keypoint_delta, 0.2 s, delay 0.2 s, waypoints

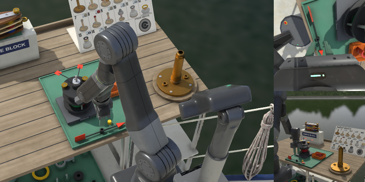R -51 1487 1120, 0 100 0, -32 0 95, 32. Base. Camera 1580, 5 76 65, 100 -6 0

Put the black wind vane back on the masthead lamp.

R505525493507501503495501498 B500500500
